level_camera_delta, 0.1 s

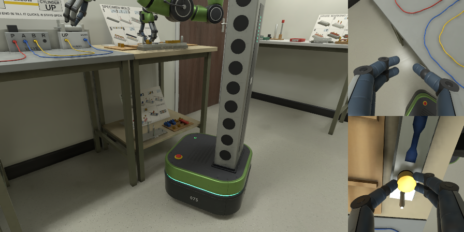R -146 63 1302, 5 100 0, 84 -5 -55, 26, tips 0 -23 144, 12 20 146, -12 21 147. L -378 -20 867, -49 87 -11, -1 12 99, 24, tips 0 21 145, 12 -20 146, -12 -20 146. Base. Camera 974, 0 39 92, 100 -1 0

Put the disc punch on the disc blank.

R500505500500500500485t500519492i500484494m500482493 L500500500500500500501t500500500i500500500m500500500
